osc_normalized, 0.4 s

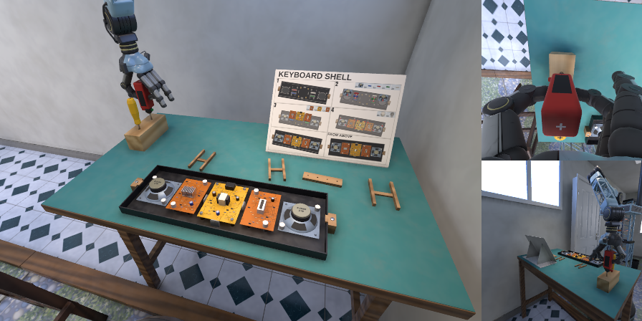R 701 383 164, 2 -1 -100, 22 -98 1, 35, tips 0 -31 158, 30 99 175, 0 27 159, -30 99 175. Base. Camera 87 -413 523, 69 41 -60, 48 -88 -4

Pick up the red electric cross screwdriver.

[-0.004, 0.003, 0.263, 0.000, 0.000, 0.000, 0.73, 0.000, 0.000, 0.000, 0.000, 0.000, 0.000, 0.000, 0.000, 0.000, 0.000, 0.000, 0.000, 0.000, 0.000, 0.000]
